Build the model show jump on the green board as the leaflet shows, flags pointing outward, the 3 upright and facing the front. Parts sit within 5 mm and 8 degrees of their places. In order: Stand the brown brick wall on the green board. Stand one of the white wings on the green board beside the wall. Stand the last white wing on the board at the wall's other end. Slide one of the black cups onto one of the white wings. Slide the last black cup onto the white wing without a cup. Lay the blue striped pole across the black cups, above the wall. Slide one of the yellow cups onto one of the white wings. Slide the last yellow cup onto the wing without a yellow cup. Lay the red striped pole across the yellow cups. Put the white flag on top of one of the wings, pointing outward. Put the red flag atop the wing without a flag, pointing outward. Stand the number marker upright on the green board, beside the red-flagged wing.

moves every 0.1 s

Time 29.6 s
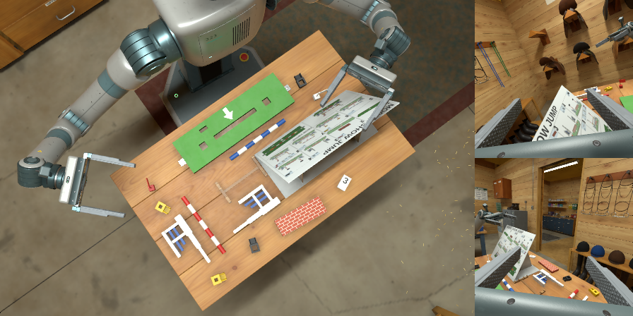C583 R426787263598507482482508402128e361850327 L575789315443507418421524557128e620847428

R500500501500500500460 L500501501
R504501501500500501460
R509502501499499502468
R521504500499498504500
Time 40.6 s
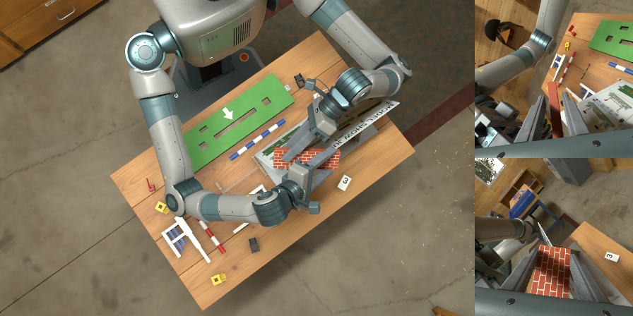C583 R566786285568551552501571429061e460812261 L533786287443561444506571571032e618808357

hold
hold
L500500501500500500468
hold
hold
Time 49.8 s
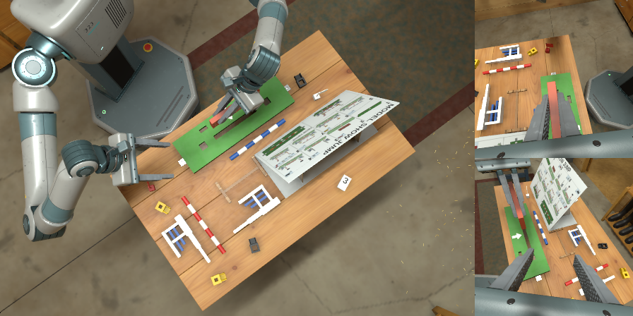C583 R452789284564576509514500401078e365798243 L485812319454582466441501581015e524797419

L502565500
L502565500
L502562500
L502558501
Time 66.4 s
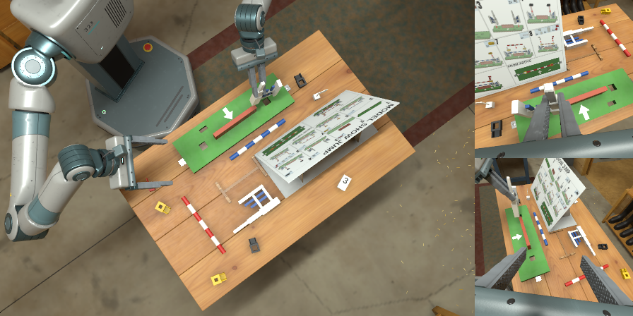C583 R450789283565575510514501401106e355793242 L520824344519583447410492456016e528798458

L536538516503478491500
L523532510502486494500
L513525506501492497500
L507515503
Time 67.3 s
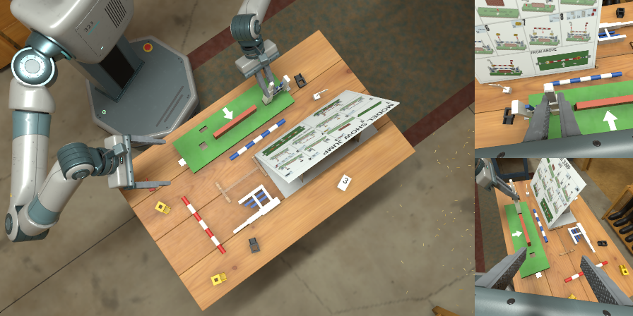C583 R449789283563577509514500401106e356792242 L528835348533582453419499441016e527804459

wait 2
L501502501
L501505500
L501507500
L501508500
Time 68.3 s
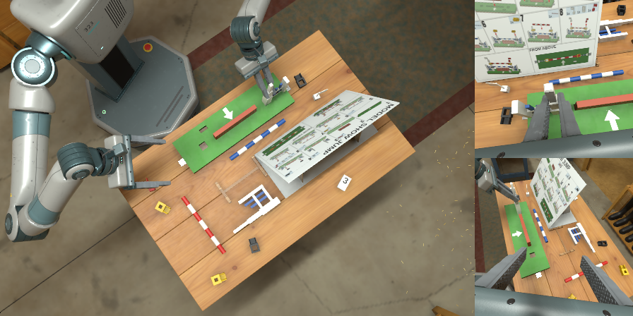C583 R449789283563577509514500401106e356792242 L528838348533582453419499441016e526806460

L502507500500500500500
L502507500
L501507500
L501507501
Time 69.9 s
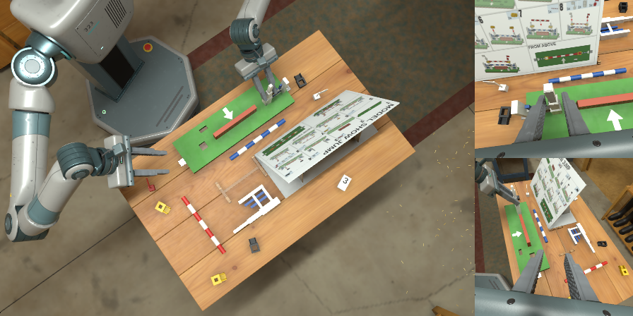C583 R449789283564577509514500401041e356792242 L528841348534582453419500441031e526808460

R510508495500499500500 L498491505
R518516488501496498500 L493479512
R527523482501494497500 L489468519500501501500
R535531474501492496500 L483460528500502500500
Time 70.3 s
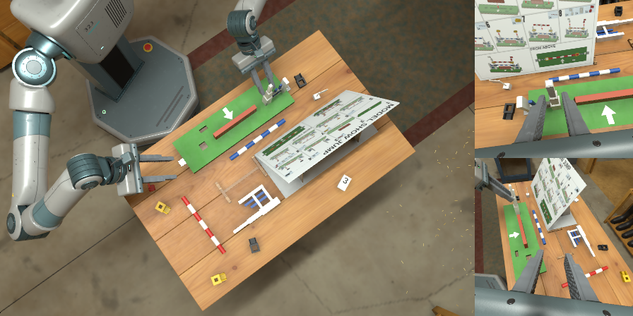C583 R454793279564575512518501402041e355796243 L525835351534581453419500441031e526805462

R540536470501491495500 L479456537500503500500
R543540468501490494500 L475457543499505500500e502469528
R544542468501490494500 L474457548499506500500
R543543468501490494500 L475458550499506500500
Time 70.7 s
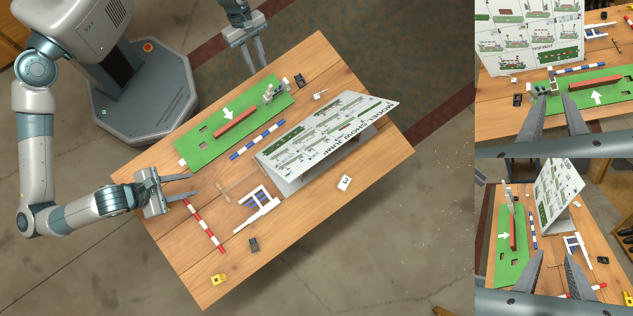C583 R467805269567571521529501404041e356806245 L517820364532581450416500445031e527795472

R543544468501491494500 L478458551499507499500
R542546469501491495500 L484457551499508499500
R541548470501491495500 L491456551498510499500
R541548471502491495500 L503457548498511500500
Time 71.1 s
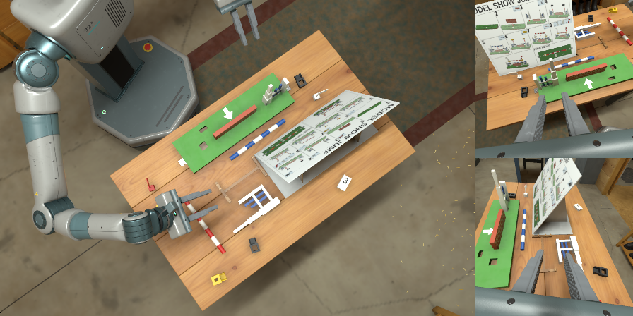C583 R483822257568566532542501409041e363816248 L510803383528579445411500454031e522786490

R540549471502491495500 L514460543498512500500
R539549471502492495500 L523466534498511500500
R538550471502492496500 L526473525498509500500
R537549473502492496500 L522482516498507500500
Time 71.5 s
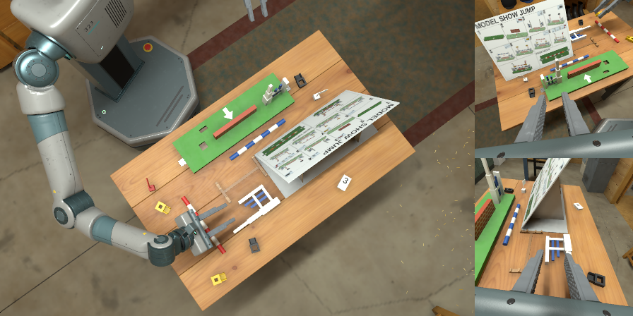C583 R493836248568562540550501413041e375823252 L515792393522578441407500464031e514782507

R535547475502493496500 L517489510
R531541479501494496500 L510496506499502500500
R525533483501495497500
R518524488500496498500
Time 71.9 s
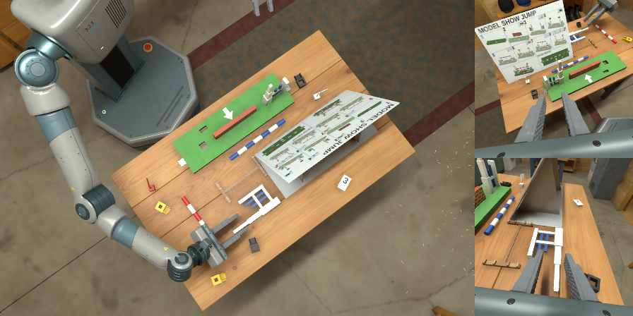C583 R504852240567557548558501418041e390824256 L519789396520577439405500468031e512781511

R513516492
R508509496
hold
hold
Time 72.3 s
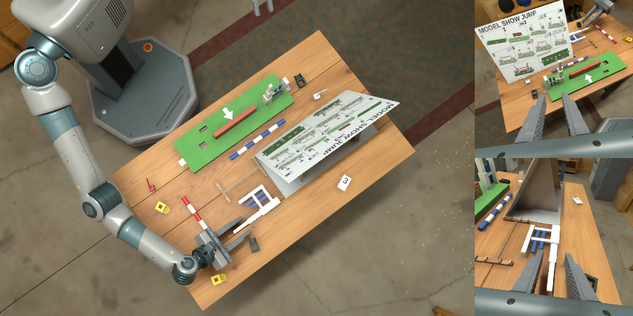C583 R507854239567557548559500419041e396823257 L519789396520577439405500468031e511781511

hold
R505506502
R508512505
R513519508
R515523510
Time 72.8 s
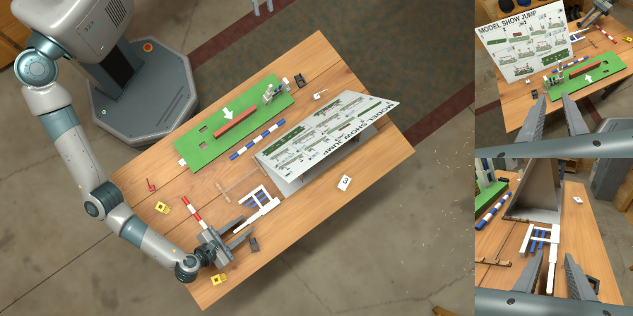C583 R508856240567557548559500419041e397824258 L519789396520577439405500468031e511781511

R517524511500499501500
R517523512
R515519509
R511515508
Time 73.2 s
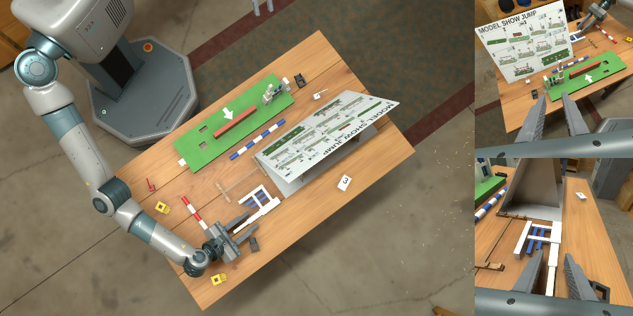C583 R514865243566557549560500420041e403826262 L519789396520577439405500468031e512781511

R506509504
hold
hold
hold
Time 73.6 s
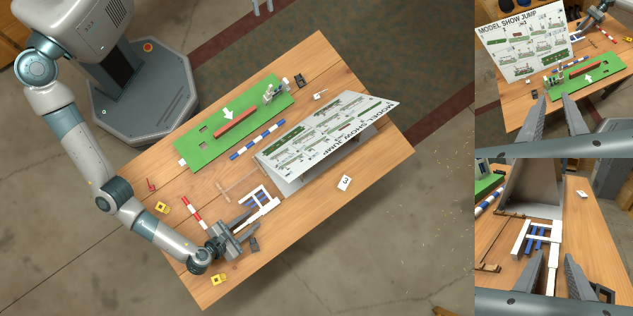C583 R515867244566557549559500420041e404826263 L519789396520577439405500468031e512781511

R502501501499500500460
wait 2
R501502500
R501501500
R501496500
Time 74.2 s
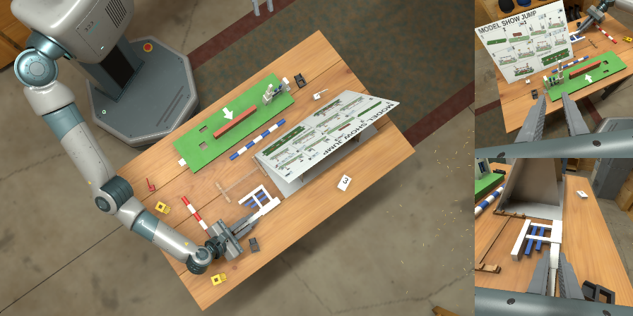C583 R515867245566558548559500420016e404826263 L519789396520577439405500468031e512781511

R501488501498500499500
R502474504492500496500
R503463509485498493500
R503458514475496490500e465506489
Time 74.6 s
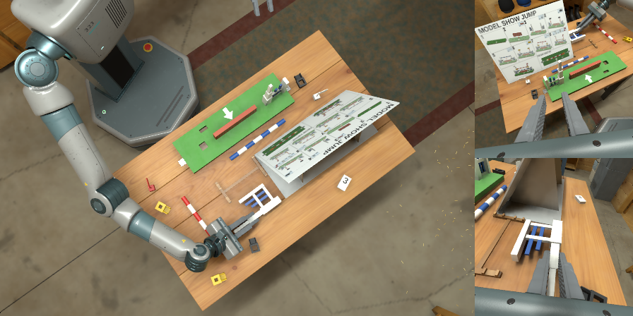C583 R515860245568559544559491420016e399827260 L519789396520577439405500468031e512781511

R503458520467495488500
R502462525460493488500
R499464529455491490500
R494467534453489495500
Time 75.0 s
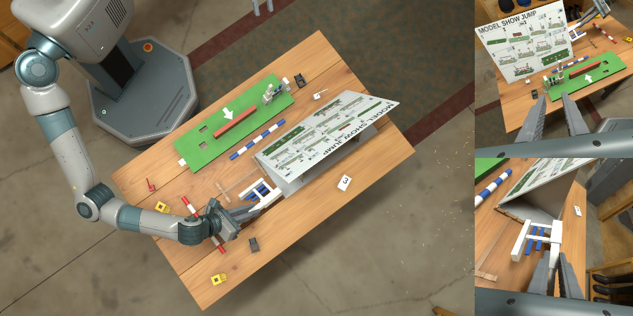C583 R516846252573565521561451437016e389827257 L519789396520577439405500468031e512781511

R489470537452488499500
R483472541452487505500
R476475544452486509500
R469478548455485514500
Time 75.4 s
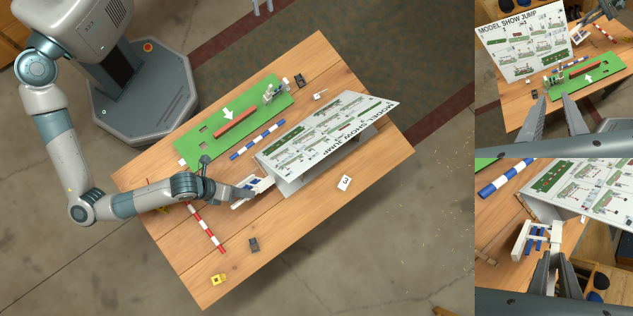C583 R511837264572570496567430476016e388820253 L519789396520577439405500468031e512781511

R463482550458484518500e524472497
R459485550463484521500
R456489551467485523500
R453492551471485524500e537452501
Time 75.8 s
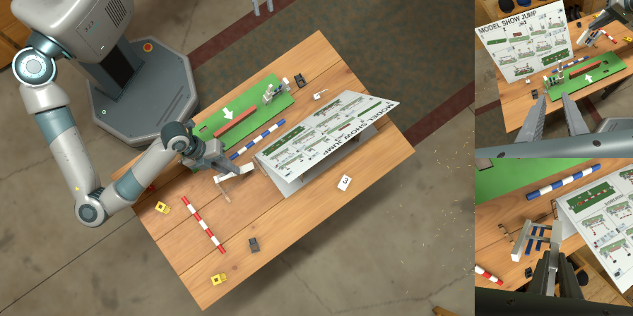C583 R496830282559575470581447526016e398811253 L519789396520577439405500468031e512781511

R451494552475485525500e539438502
R451497549479486526500e539427504
R452501547482487526500e540428510
R459508539486489523500e535436513
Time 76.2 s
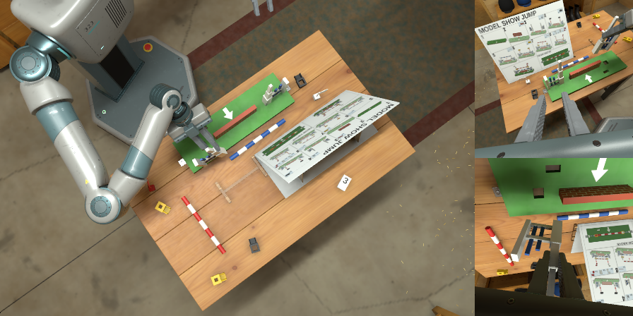C583 R482828298546578459584475548016e413790255 L519789396520577439405500468031e512781511

R468515531490491518500e527450514 Le503496495
R479518520495494513500e516467511
R488517512498497508500e508480506
R494512506e501490501
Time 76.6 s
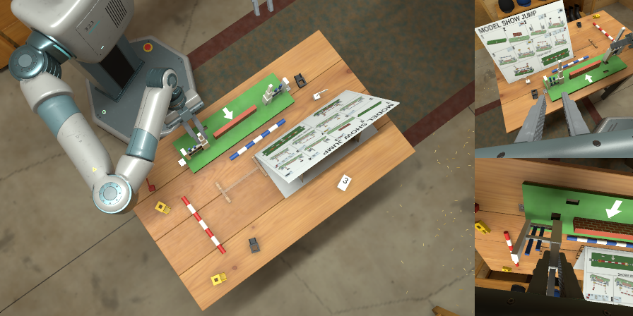C583 R471833308535581453581499559016e421776260 L519789396520577439405500468031e512780511

Re497494498
R501504501500500501500
hold
hold
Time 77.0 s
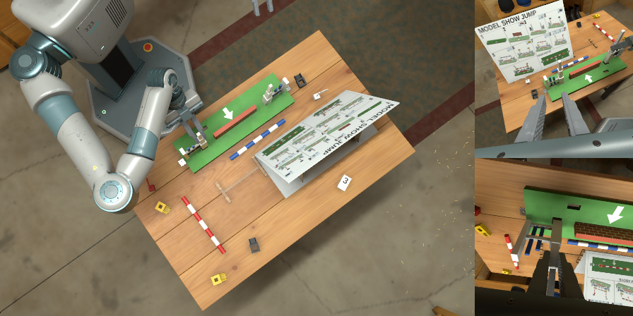C583 R470835308534582453581500559016e422775261 L519789396520577439405500468031e512781511

hold
R501501500
R500504500500499501500e494496496
R500506499e493495495
R500507499e493491495
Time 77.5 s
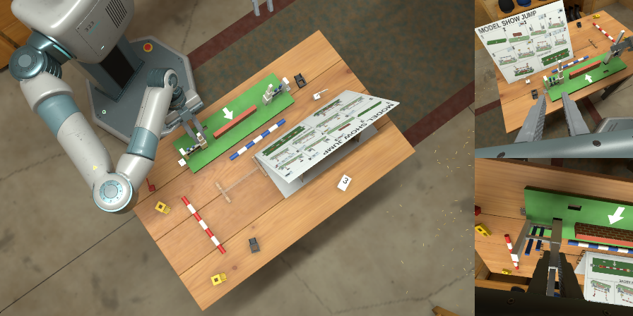C583 R470835308534582453581500559016e422774261 L519789396520577439405500468031e512781511

R501507500e495490497
R501507501e496489497
R502507501e496490497
R502507501500500501500e497489498
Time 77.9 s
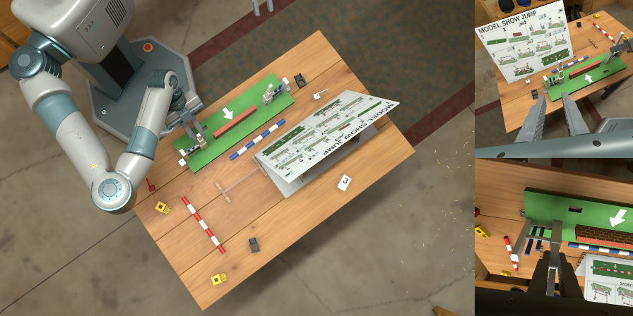C583 R470837308534582454580500559016e422771261 L519789396520577439405500468031e511781511

R502507500e496491497
R501507500e497490499
R501507501e497490498
R501507501e497490498
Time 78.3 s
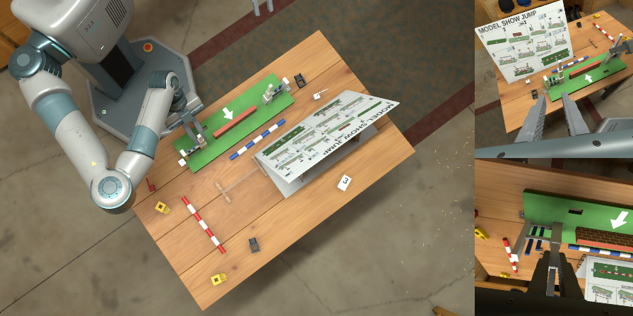C583 R470839308533582454581501559016e422768262 L519789396520577439405500468031e511781511

R501506501e497491498
Re496494497
R501503500
hold
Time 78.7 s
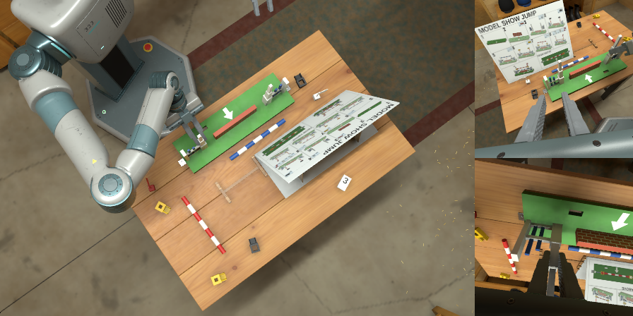C583 R470841308534582454580501559016e423765262 L519789396520577439405500468031e511781511

hold
R501502500500500500538
hold
hold
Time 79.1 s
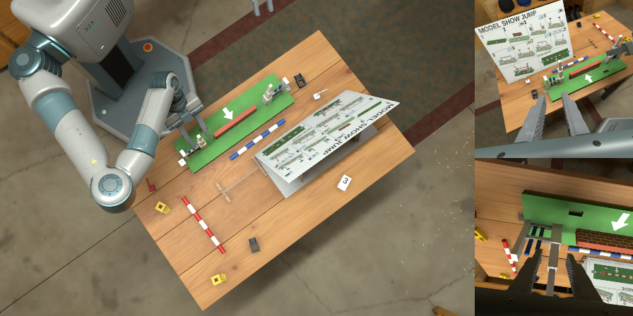C583 R470841308534582454580500559054e423766262 L519789396520577439405500468031e511781511

hold
R501500501
R500496503
R499489504501501500500e496488500
R500477502503507497500e493470502
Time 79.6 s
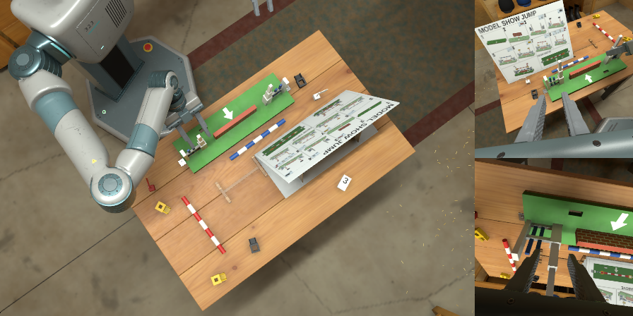C583 R469840308534582454580501559054e423765263 L519789396520577439405500468031e511781511

R502467497505515493500e488462500
R509466482509528485500e478472492
R517472467512539479500
R524482454515546475500
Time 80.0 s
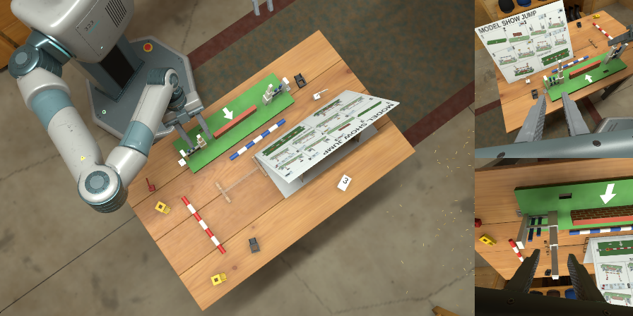C583 R471829304533582452592484535054e418755261 L519789396520577439405500468031e511781511

R528488449515549473500
R530494448515549472500
R530496448514549472500
R530500448514549471500e481521486
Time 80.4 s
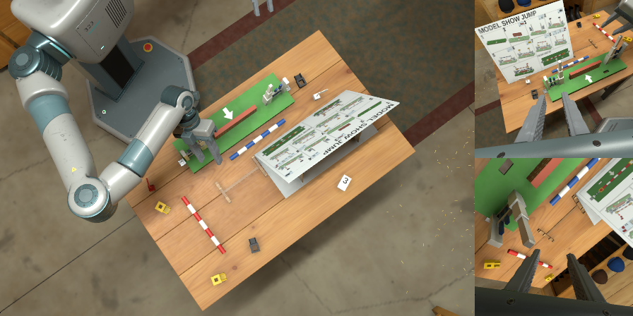C583 R481826287529581449585454476054e411761256 L519789396520577439405500468031e511781511

R529504448513549471500e484521488
R530509448513549470500
R529513448512549470500
R530516448512549469500
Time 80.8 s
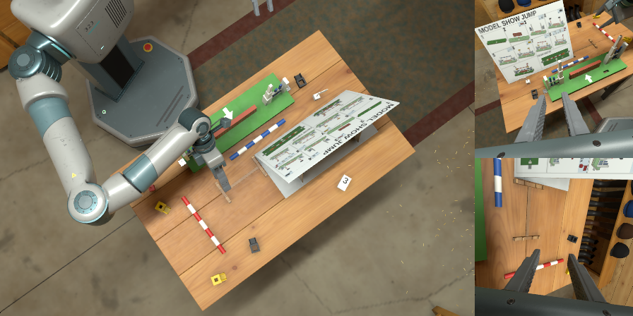C583 R490827269526580446538440429054e409769253 L519789396520577439405500468031e511781511

R529520448511548469500
R530525448511548468500
R530529448510548468500
R530533448510548468500
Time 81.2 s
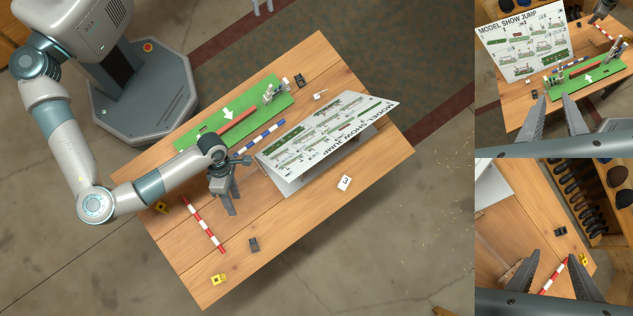C583 R499834251523579443472450418054e410781253 L519789396520577439405500468031e511781511

R529535449509547468500
R528536452508544469500
R526535456507541470500
R523531462505535474500e511526510
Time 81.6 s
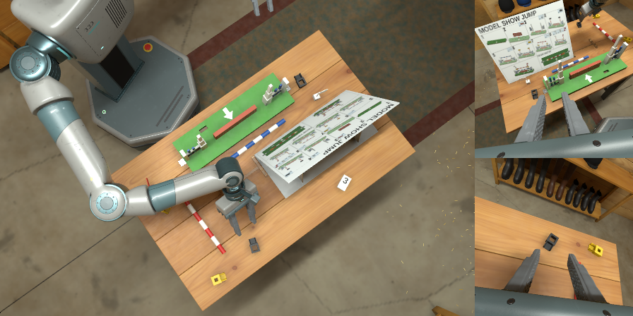C583 R508846234519578441420478444054e414793257 L519789396520577439405500468031e511781511

R519526469504529479500
R515518478503520485500
R511513487502513490500
R507507494
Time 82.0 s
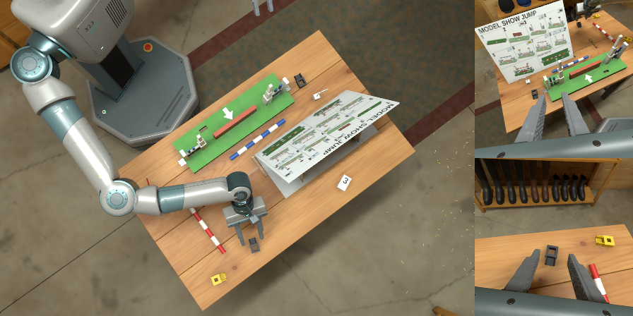C583 R513853225518577439405498470054e418798260 L519789396520577439405500468031e511781511

hold
hold
hold
R502501500500500500500
hold
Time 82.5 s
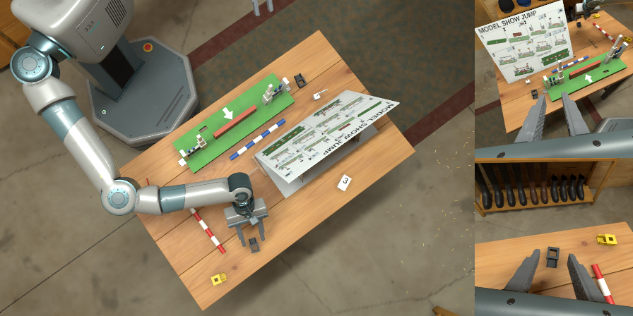C583 R514853225518577439404500471054e419799261 L519789396520577439405500468031e511781511

hold
R503507497
R503513494499500500500
R504521489
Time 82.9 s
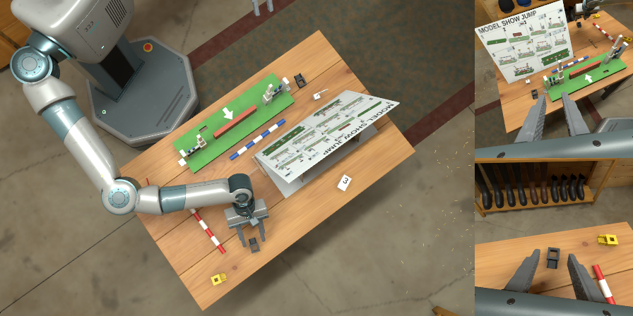C583 R514854224518577439404500472054e419799261 L519789396520577439405500468031e511781511

R505525486
R506526485
R506526486
R505522489
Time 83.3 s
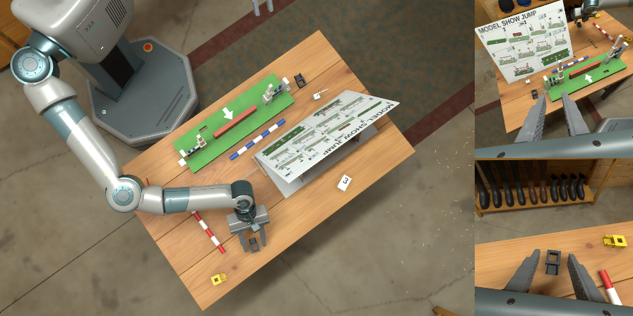C583 R516863219518577438404500472054e421803263 L519789396520577439405500468031e511781511

R504517492
hold
hold
hold
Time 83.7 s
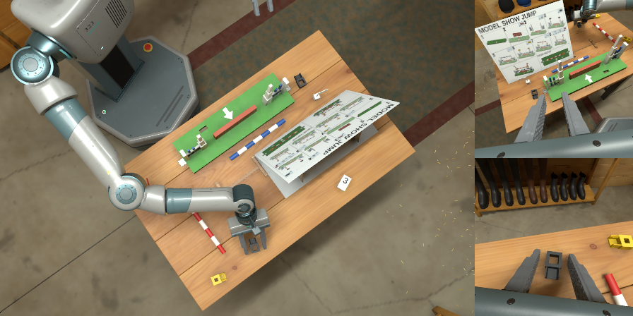C583 R516867217518577438404500472054e422805264 L519789396520577439405500468031e511781511

hold
R501502500500500499460
R501502500500500500460
R501502500500500500466
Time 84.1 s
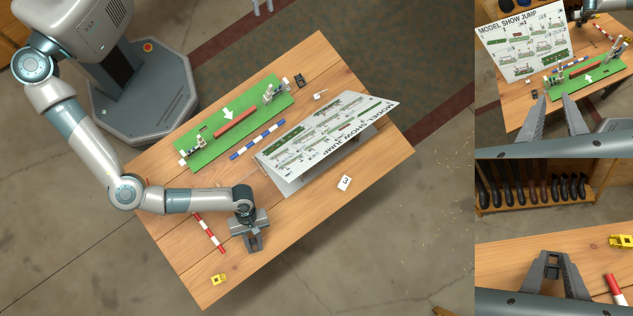C583 R516867217519576438404500472029e421805264 L519789396520577439405500468031e511781511

hold
R502498500
R501493501500499500500
R500482506500498500500
R498470513500495500500
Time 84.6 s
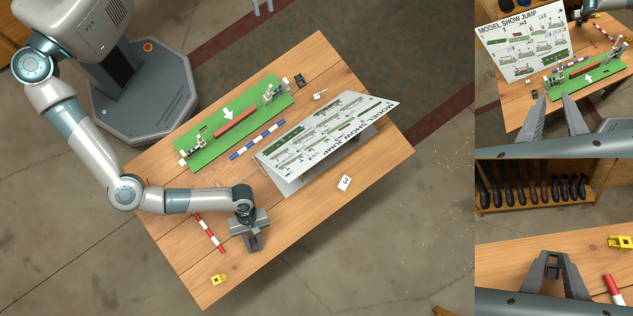C583 R516865217519576438404500471029e421804263 L519789396520577439405500468031e511781511

R496462526500491500500
R493461540500485500500
R490464552500481501500
R489467559500478501500
